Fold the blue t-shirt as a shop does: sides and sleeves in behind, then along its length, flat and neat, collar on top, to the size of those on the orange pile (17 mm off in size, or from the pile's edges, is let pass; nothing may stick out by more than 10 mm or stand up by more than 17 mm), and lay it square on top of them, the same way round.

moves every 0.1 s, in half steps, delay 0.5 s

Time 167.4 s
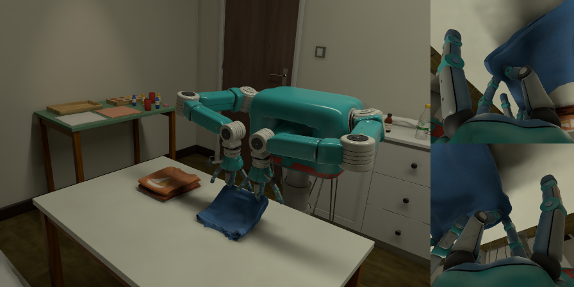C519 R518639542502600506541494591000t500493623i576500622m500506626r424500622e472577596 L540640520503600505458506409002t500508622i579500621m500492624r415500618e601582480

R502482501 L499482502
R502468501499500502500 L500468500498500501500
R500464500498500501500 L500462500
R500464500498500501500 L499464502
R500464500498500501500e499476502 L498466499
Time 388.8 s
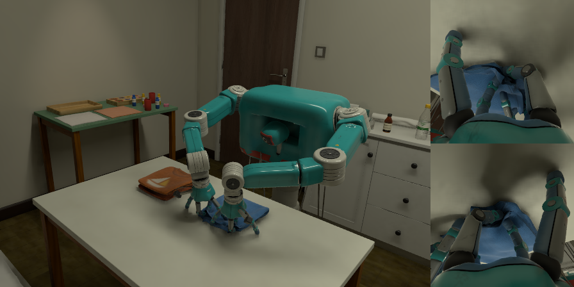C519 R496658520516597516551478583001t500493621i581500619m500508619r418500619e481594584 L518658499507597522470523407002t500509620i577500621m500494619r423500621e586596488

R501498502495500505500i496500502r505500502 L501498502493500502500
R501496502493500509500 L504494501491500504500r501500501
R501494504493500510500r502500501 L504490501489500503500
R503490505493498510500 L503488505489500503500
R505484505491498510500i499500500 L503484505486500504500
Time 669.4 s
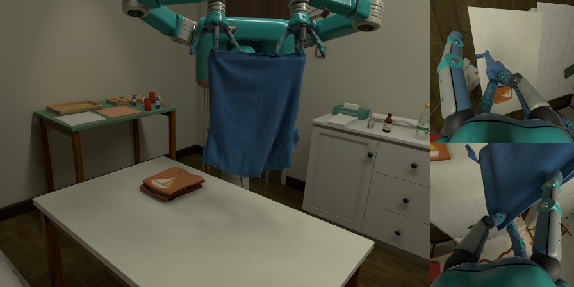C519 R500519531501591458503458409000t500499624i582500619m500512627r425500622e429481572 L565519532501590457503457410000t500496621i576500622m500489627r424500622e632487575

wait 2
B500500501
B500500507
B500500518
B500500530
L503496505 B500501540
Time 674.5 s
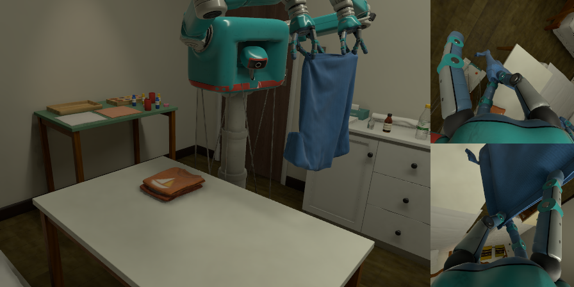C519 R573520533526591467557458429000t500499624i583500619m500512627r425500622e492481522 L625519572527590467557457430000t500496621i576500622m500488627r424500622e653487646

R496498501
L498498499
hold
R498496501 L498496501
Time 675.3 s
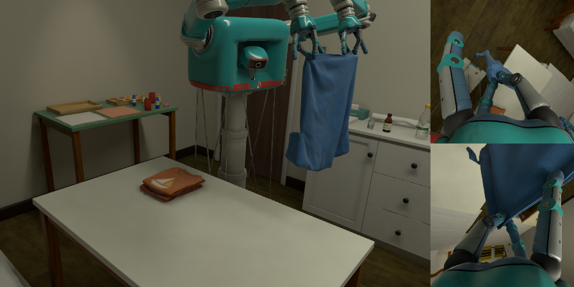C519 R574520533526591468557458430000t500499624i583500619m500512627r425500622e493481522 L625519573527590467558457430000t500496621i576500622m500488627r424500622e653487647

hold
hold
hold
hold
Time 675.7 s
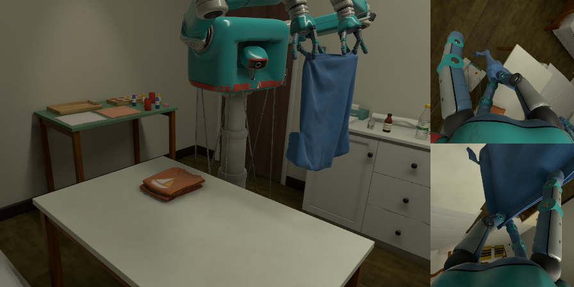C519 R574520533526591468557458430000t500499624i583500619m500512627r425500622e493481522 L625518572527590467558457430000t500496621i576500622m500488627r424500622e653487647

hold
hold
B504500500
B515500500
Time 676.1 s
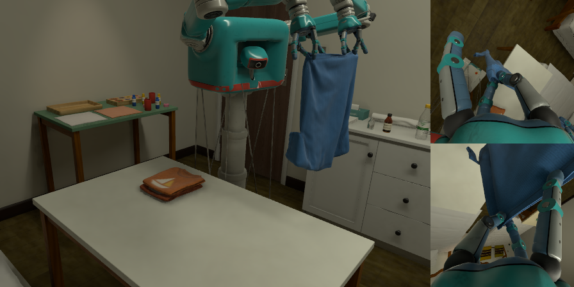C519 R574520533526591468557458430000t500499624i583500619m500512627r425500622e493481522 L625518572527590467558457430000t500496621i576500622m500488627r424500622e653487647

B529500500
B537500500
B536500500
B524500500
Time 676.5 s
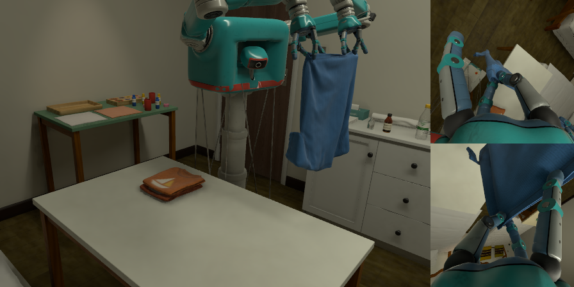C519 R574520533526591468557458430000t500499624i583500619m500512627r425500622e493481522 L625518572527590467558457430000t500496621i576500622m500488627r424500622e653487647

B512500502
B512500508
B522501518
B533501530
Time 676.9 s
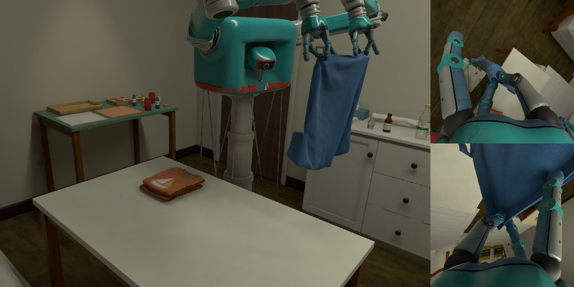C519 R581520524526591467557458430000t500499624i583500619m500512627r425500622e500481513 L632518564527590467558457430000t500496621i576500622m500488627r424500622e660487638

L524512480 B543501538
R517506484 L516508486 B551501549
L497496503 B558502559
R492492512 B561505554
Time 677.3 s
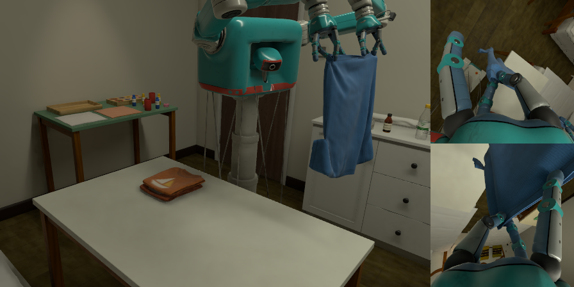C519 R586518520527590467558457431000t500499624i583500619m500512627r425500622e506481506 L637517560528590467558456432000t500496621i576500622m500488627r424500622e665487633

B562508548
B561508545
B557508539
B552509528
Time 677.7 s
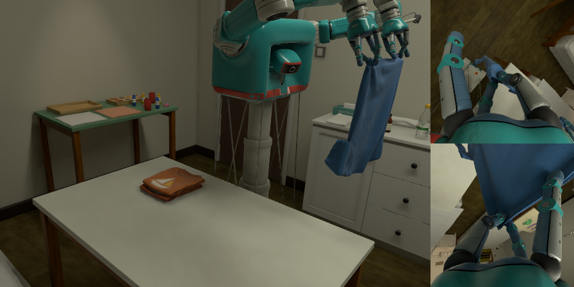C519 R617520509531591472567459439000t500499624i583500619m500511627r425500622e533482490 L662519556532591472568458440000t500496621i576500622m500488627r424500622e676487634

B542510513
R491494502 L493494502 B530511503
B519512493
R489494503 B508513482
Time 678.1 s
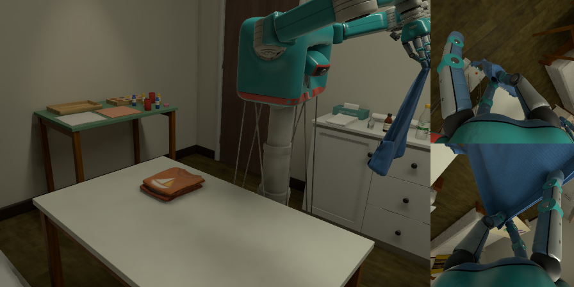C519 R657520507535591478578459453000t500499624i583500619m500511627r425500622e578481471 L691519561536591478578458454000t500496621i576500622m500488627r424500622e690487640

B503513479
B502512488
B501511485
B502511480
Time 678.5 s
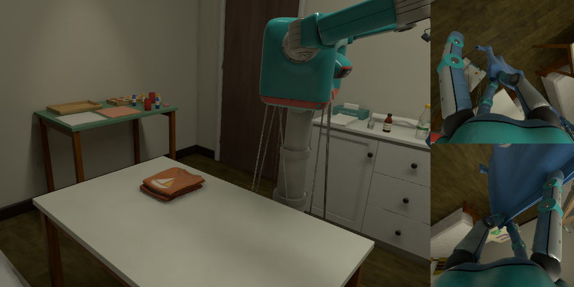C519 R679520506537591482582459461000t500499624i583500619m500511627r425500622e609481462 L708519565538591482582458462000t500496621i576500622m500488627r424500622e699487644

B502510476
B502509468
R494496500 L494496500 B502508465
B502506460
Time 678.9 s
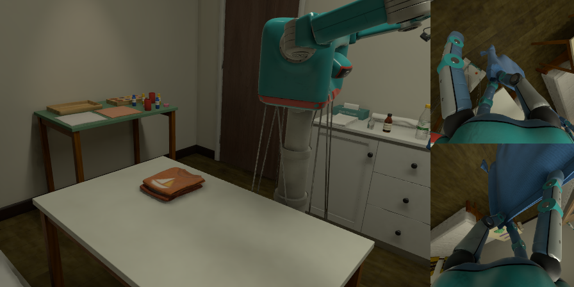C519 R674520502537591480580458457000t500499624i583500619m500511627r425500622e605481461 L706518559538590480580457458000t500496621i576500622m500488627r424500622e703487639

B502505454
B502504448
B502502444
L498498499 B502500441
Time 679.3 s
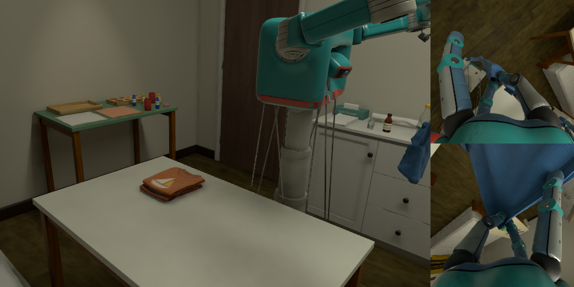C519 R667520496535591477576458451000t500499624i583500619m500511627r425500622e596482461 L704518550536590477576457451000t500496621i576500622m500488627r424500622e707487631

R498496499 B501498437
B501496433
B501494429
R498498501 B501491427
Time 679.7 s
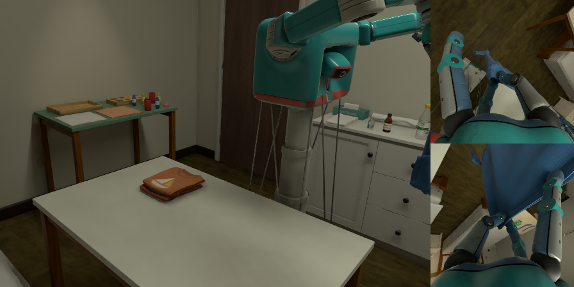C519 R654520487531591472568458440000t500499624i583500619m500511627r425500622e579482462 L698518534532590472568457441000t500496621i576500622m500488627r424500622e713487615

B501489425
L498496499 B502486425
B501483425
R498498499 B501480424
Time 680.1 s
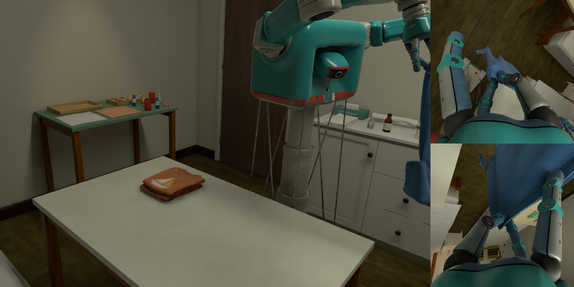C519 R634520477525591467555458428000t500499624i583500619m500511627r425500622e556482467 L687518515526590466555457429000t500496621i576500622m500488627r424500622e717487592

B503478418
L497498503 B504475416
B504472423
B504470426
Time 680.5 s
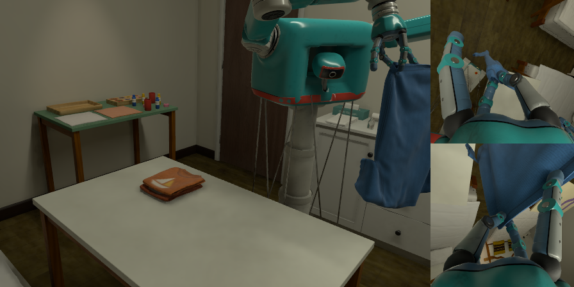C519 R609520470517591462536458417000t500499624i583500619m500511627r425500622e531482479 L669518494517590461537457417000t500496621i576500622m500488627r424500622e716487562

B504467431
B503463439
B503461438
B502458436
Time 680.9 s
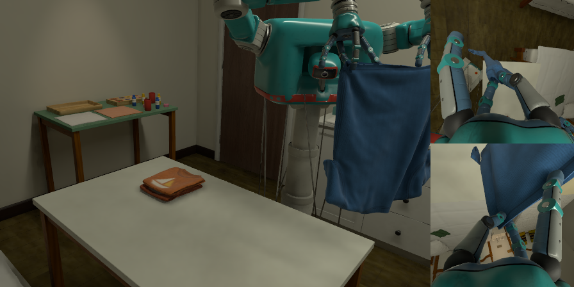C519 R579520470506591459514458410000t500500624i583500619m500511627r425500622e507482499 L643518478506590458514457411000t500496621i576500622m500488627r424500622e707487531

B502455443
B502452447
B502450452
B501447454
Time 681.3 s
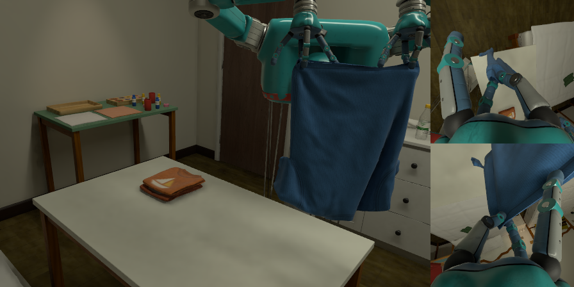C519 R552520476495591458490458410000t500500624i583500619m500511627r425500622e489482522 L616518466495590458491457410000t500496621i576500622m500488627r424500622e691487502

B501445456
B500443460
B500440465
B499438471
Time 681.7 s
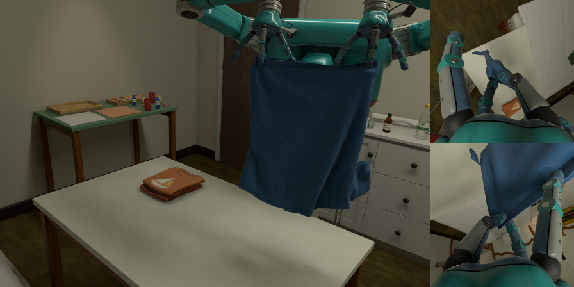C519 R528520486485591461469458415000t500500623i583500619m500512627r425500622e478482547 L588518462485590460470457415000t500496621i576500622m500488627r424500622e669487478

B499436475
B498434478
B498433482
B497431486
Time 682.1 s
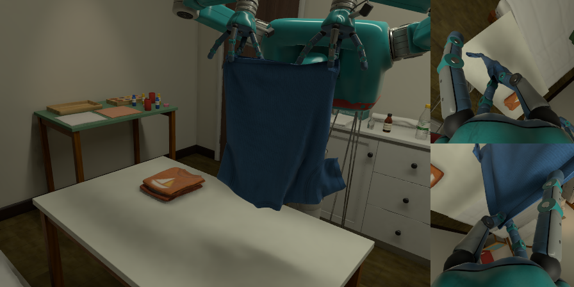C519 R510520498478591464453458422000t500500624i583500619m500512627r425500622e474482568 L565519463478590464454457422000t500496621i576500622m500488627r424500622e647487463

B497429493
B496428494
R504496501 B496428492
B496429484
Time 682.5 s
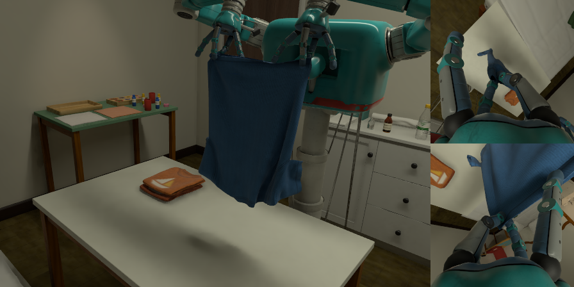C519 R500520507474591468443458429000t500500624i583500619m500512627r425500622e473482583 L549519465473590467444457429000t500496621i576500622m500488627r424500622e630487454

B496429477
R495498505
hold
hold
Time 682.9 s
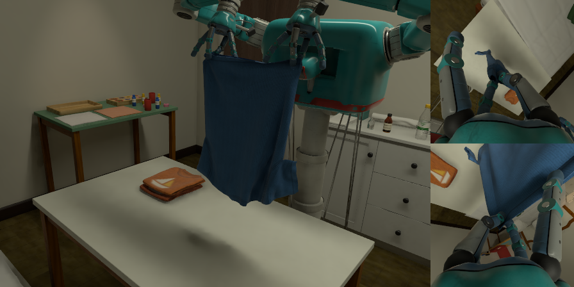C519 R498520508473591468442458430000t500500624i583500619m500512627r425500622e473482587 L547519465473591467442457430000t500496621i576500622m500488627r424500622e624487452

hold
hold
L501496502
hold
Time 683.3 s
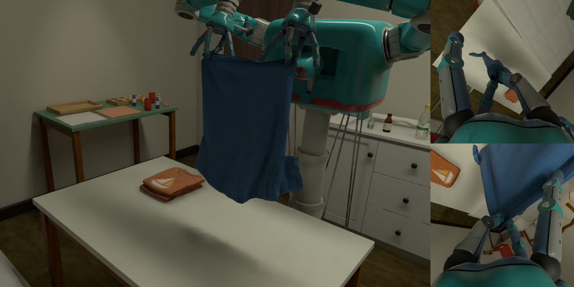C519 R495520513472591469439458433000t500500624i583500619m500512627r425500622e474482591 L542519468471590469439457433000t500496621i576500622m500488627r424500622e621487451

hold
hold
B500500501
hold
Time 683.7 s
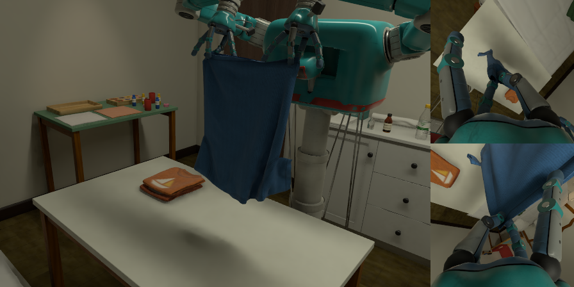C519 R497520512472591469439458432000t500500624i583500619m500512627r425500622e474482590 L544518468471590468440457432000t500496621i576500622m500488627r424500622e622487452

R501496502
R505498497500498500500 L505496497500498500500
hold
hold
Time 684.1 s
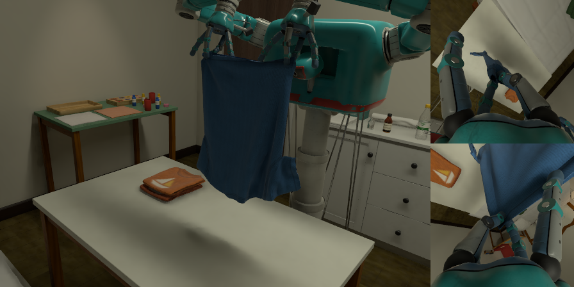C519 R496520513472591469438458433000t500500624i583500619m500512627r425500622e474482592 L542518468471590469439457433000t500496621i576500622m500488627r424500622e620487451

R502496507 L503496505
R500496508 L498496506
R499498504500502500500
L498498499500502500500
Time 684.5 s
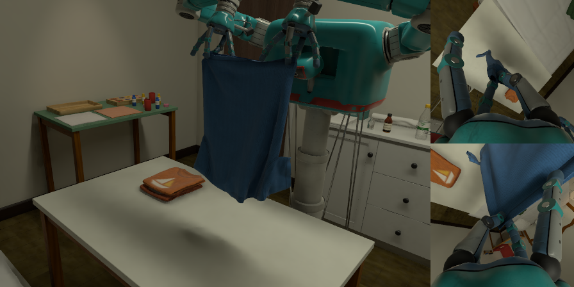C519 R496520513472591469439458433000t500500624i583500619m500512627r425500622e474482592 L543518468471590469440457433000t500496621i576500622m500488627r424500622e621487451

hold
L503496503
L503496505
R501496504
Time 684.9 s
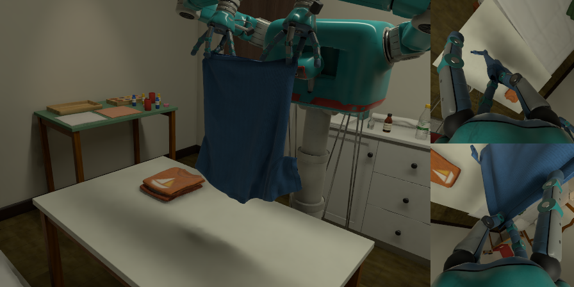C519 R496520513472591469439458433000t500500624i583500619m500512627r425500622e474482592 L543518468471590469440457432000t500496621i576500622m500488627r424500622e621487451

hold
hold
hold
hold
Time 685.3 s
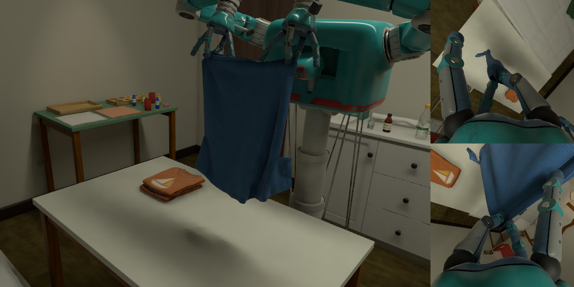C519 R496520513472591469438458433000t500500624i583500619m500512627r425500622e474482591 L543518468471590469439457433000t500496621i576500622m500488627r424500622e621487451

hold
hold
hold
hold
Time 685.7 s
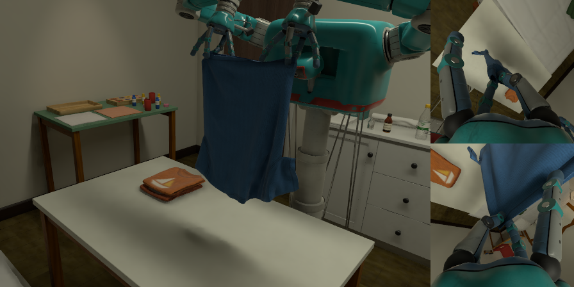C519 R496520513472591469438458433000t500500624i583500619m500512627r425500622e474482592 L543518468471590469439457433000t500496621i576500622m500488627r424500622e621487451

hold
hold
hold
hold
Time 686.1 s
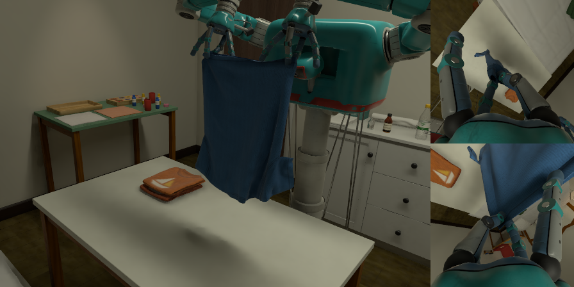C519 R496520513472591469438458433000t500500624i583500619m500512627r425500622e474482592 L543518468471590469439457433000t500496621i576500622m500488627r424500622e621487451

hold
hold
hold
hold
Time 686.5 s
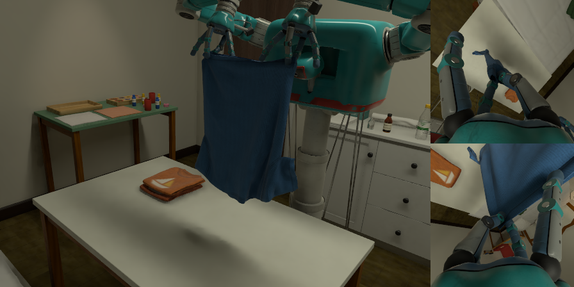C519 R496520513472591469438458433000t500500624i583500619m500512627r425500622e474482592 L543518468471590469439457433000t500496621i576500622m500488627r424500622e621487451

hold
R499496496498500501500 L499496498498500501500
R494498492 L494496492
R489498489497500503500 L487498486497500503500
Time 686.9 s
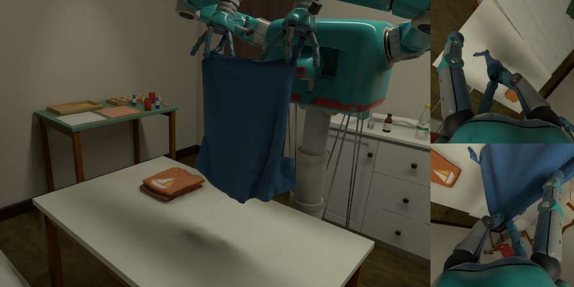C519 R496520513472591470438458433000t500500624i583500619m500512627r425500622e474482592 L543518468471590469439457433000t500496621i576500622m500488627r424500622e621487451

R483498485496500505500 L482500483495500505500
R479500480494498507500 L479500480495500505500
R475500477492498506500 L476500475493500504500
R473500476492500506500 L473500472492500506500
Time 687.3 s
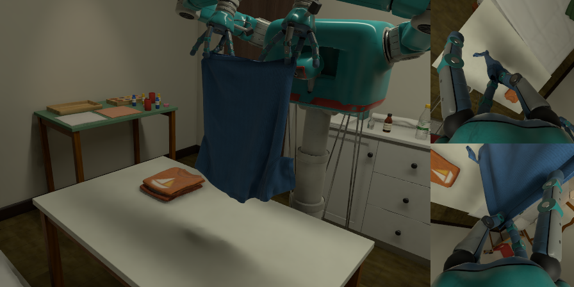C519 R496520513471590469439457434000t500500624i583500619m500512627r425500622e474482592 L542518467470590468440456433000t500496621i576500622m500488627r424500622e620487451

R472502475492500508500 L471502471492500508500
R472504474492500508500 L473504472492500508500
R474504474492500508500 L473504472492500508500
R474504474492500508500 L473504472492500508500
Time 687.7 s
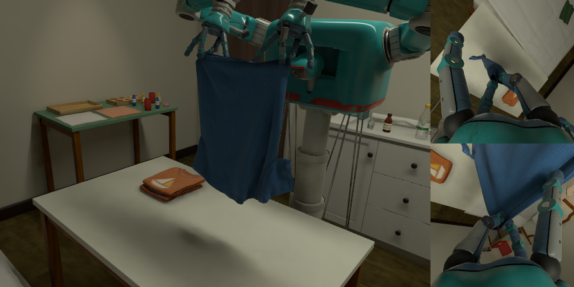C519 R491520508468588465441453435000t500500624i583500619m500512627r425500622e474483591 L537519463468588465441452435000t500496621i576500622m500488627r424500622e619488451

R474504474492500508500 L474504474492500508500
R475506477492498508500 L476506475492500508500
R475506477492498508500 L476506473490500507500
R477506477492500508500e502504492 L476506475490500507500
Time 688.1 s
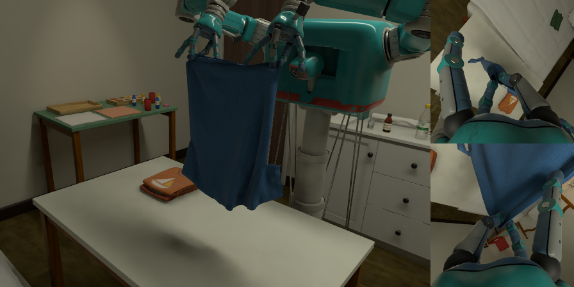C519 R484521502464584460443446438000t500500624i583500619m500512627r425500622e474485590 L531520456463584460444446438000t500496621i576500622m500488627r424500622e617489452

R477506477490500507500 L475506477492500508500
R477506477490500507500 L477508477492500506500
R477508477492500508500 L478508475492500506500
R478510475494500507500 L478510475492500508500
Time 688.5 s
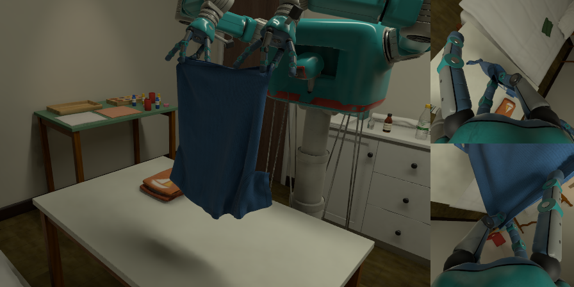C519 R478523496459579455447439441000t500500624i583500619m500512627r425500622e474488588 L524522449459579455447439441000t500496621i576500622m500488627r424500622e615491452

R476514473494500507500 L478512473492500508500
R476516473492498506500 L476514473494500507500
R476516475492498508500 L476518473494500507500
R476518475492500508500 L476520475492500506500
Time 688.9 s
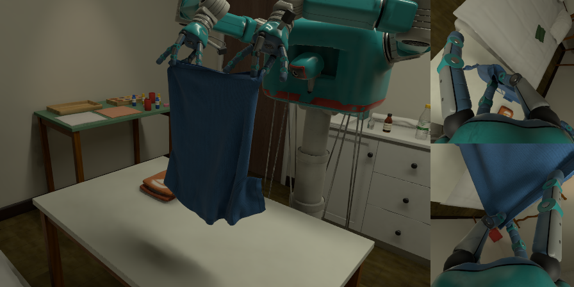C519 R473525490455574450450432446000t500500624i583500619m500512627r425500622e474490586 L518524444455574450450433445000t500495621i576500622m500488627r424500622e613494453

R478520475492500506500 L478520475492500506500
R479522478494500507500 L481520478492500506500
R483524481494500507500 L484522481492500508500
R488524484492500506500e503518490 L488522484492500508500
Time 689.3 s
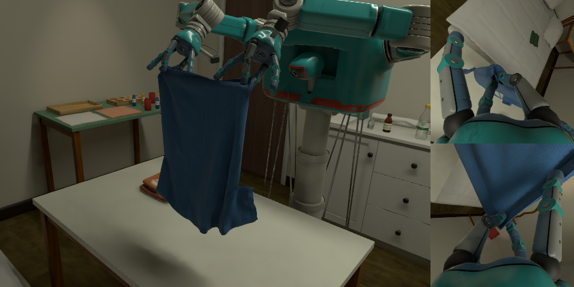C519 R467529483452569446454427449000t500500624i583500619m500512627r425500622e474493584 L513527437451569446454428449000t500495621i576500622m500488627r424500622e610497453

R491524489492500506500e501516496 L493522490492500506500
R497524495494500507500 L495524495495500505500
R500526500495500505500 L498528499495500505500
R500526500 L502526501
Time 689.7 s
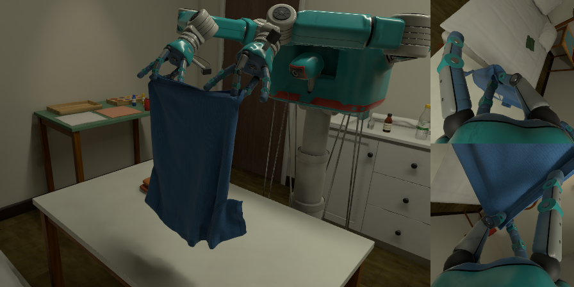C519 R462534477448563443458423453000t500500624i583500619m500511627r425500622e475498581 L507533431448563443457423453000t500495621i576500622m500488627r424500622e608501454

R501532502 L503530503
R501534502 L501532502
R501534502 L502536501
R501532502 L502532501
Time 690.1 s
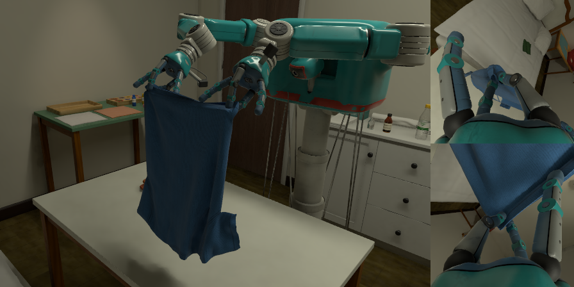C519 R460540475445558440461419457000t500500624i583500619m500511627r425500622e475502579 L505538429445558440461419457000t500495621i576500622m500488627r424500622e607506455

R503530503 L503530503
R505526505502500499500e502512499 L505528505502500499500
R506526508e501506498 L506526508
R509524511503498497500 L509522511503500497500e502508499
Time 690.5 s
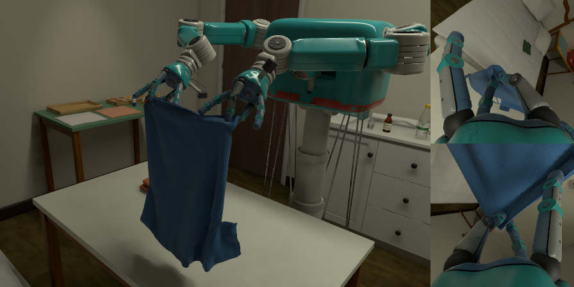C519 R459548475445557439461418458000t500500624i583500619m500511627r425500622e475507579 L505546429445557439462418458000t500495621i576500622m500488627r424500622e607510455

R515526514 L515526514
R516516519503500497500 L516516517502500499500
R520522524505502497500 L523524523505500497500
R522516525503500497500 L523516523503500497500
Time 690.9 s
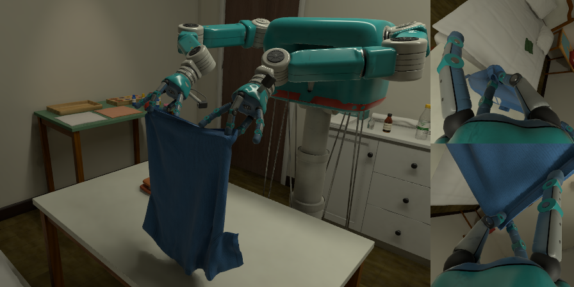C519 R459555475445558440461419457000t500500624i583500619m500511627r425500622e476511579 L505553429445558440461419457000t500495621i576500622m500488627r424500622e607514455

R522518525503500497500 L521516522503500497500
R521514522 L519514522503500497500
R517508519502500499500 L517510519
R514506516502500499500 L515506514501500498500
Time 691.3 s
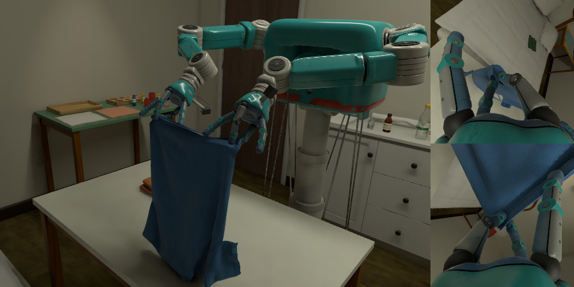C519 R462561478447561441459421455000t500500624i583500619m500511627r425500622e475513580 L508559432447561441459421455000t500495621i576500622m500488627r424500622e608516454

R511504511 L511504511
hold
R503498503 L503498505
hold
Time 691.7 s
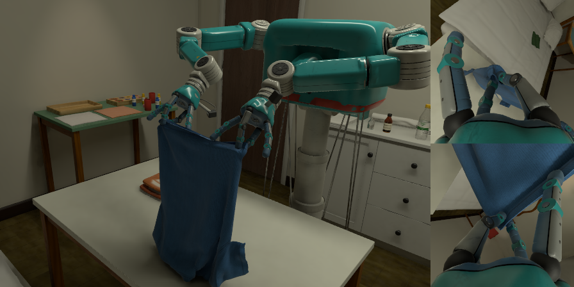C519 R466565483448563442458422454000t500500624i583500619m500511627r425500622e474515582 L512563437448563443458422453000t500495621i576500622m500488627r424500622e611518453

R501496502
hold
hold
hold
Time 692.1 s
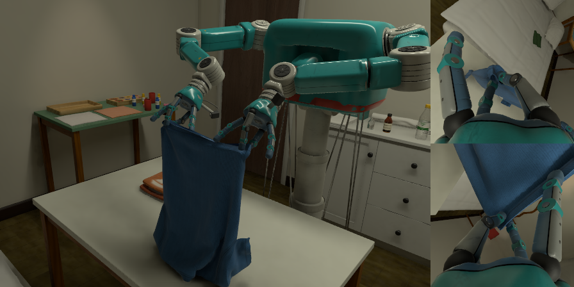C519 R468566485448564443457423453000t500500624i583500619m500511627r425500622e474515583 L514565439448564443457423453000t500495621i576500622m500488627r424500622e612519453

hold
hold
hold
hold
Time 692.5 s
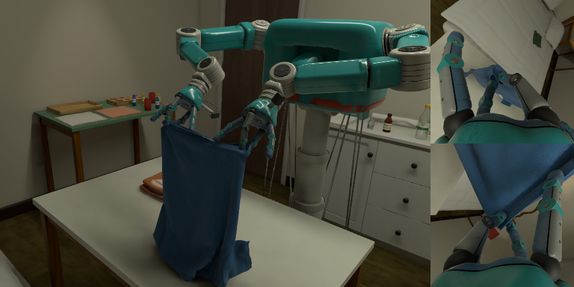C519 R468566485448564443457423453000t500500624i583500619m500511627r425500622e474515583 L514565439448564443457423453000t500495621i576500622m500488627r424500622e612519453

hold
hold
hold
hold
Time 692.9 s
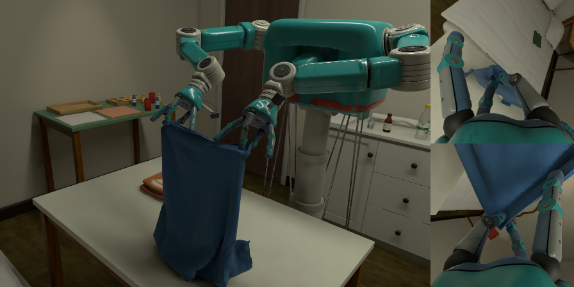C519 R468566485448564443457423453000t500500624i583500619m500511627r425500622e474515583 L514564439448564443457423453000t500495621i576500622m500488627r424500622e612519453

hold
hold
hold
hold
hold
